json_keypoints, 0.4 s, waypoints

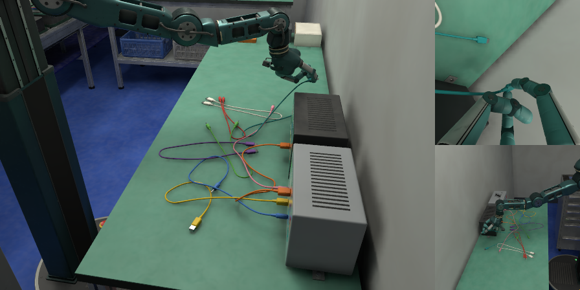R 755 260 997, 69 35 -63, 56 28 78, 25, tips 0 30 107, 15 9 153, -13 8 152. Base. Camera 660 -893 1488, -15 82 -56, 98 18 -1
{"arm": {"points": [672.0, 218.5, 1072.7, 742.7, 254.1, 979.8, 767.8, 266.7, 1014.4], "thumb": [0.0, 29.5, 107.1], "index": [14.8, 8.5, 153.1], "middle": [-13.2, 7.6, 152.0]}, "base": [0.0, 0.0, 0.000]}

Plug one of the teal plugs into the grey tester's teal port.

{"arm": {"points": [664.1, 160.3, 1088.8, 738.8, 197.8, 1001.3, 755.7, 206.2, 1024.6], "thumb": [0.0, 29.4, 106.2], "index": [9.4, 5.1, 150.1], "middle": [-9.5, 5.1, 150.3]}, "base": [0.0, 0.0, 0.001]}
